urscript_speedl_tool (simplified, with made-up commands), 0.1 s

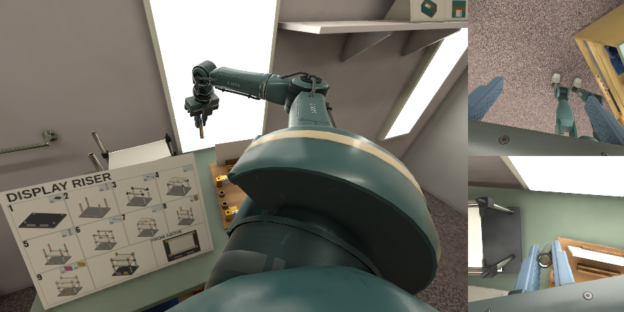R -131 346 640, -21 94 26, 79 1 61, 16. L -495 271 -222, 0 100 0, 44 0 90, 110. Base. Head -64 38. Camera 571, 0 62 78, 100 0 0

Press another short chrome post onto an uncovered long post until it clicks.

right: speedl(in_tool([0.198, -0.194, 0.008, -0.03, -0.01, 0.15]), a=5)
right: rq_move(255)
left: speedl(in_tool([0.000, 0.000, 0.000, 0.00, 0.00, 0.00]), a=5)
left: rq_move(0)
set_base([0.000, 0.000, 0.00])
set_head([0.00, 0.00])
